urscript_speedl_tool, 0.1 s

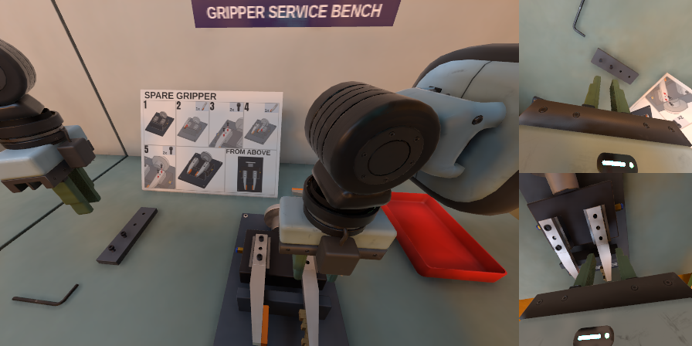R 80 267 135, 1 100 0, 100 -1 -8, 36. L -308 229 238, 0 100 1, -23 -1 97, 19. Base. Head 0 35. Camera 373, 0 57 82, 100 0 0

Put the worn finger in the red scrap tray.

speedl(in_tool([0.000, 0.000, 0.000, 0.00, 0.00, 0.00]), a=5) # right
rq_move(171) # right
speedl(in_tool([0.012, -0.020, -0.008, 0.06, 0.02, -0.14]), a=5) # left
rq_move(212) # left
set_base([0.000, 0.000, 0.00])
set_head([0.00, 0.00])
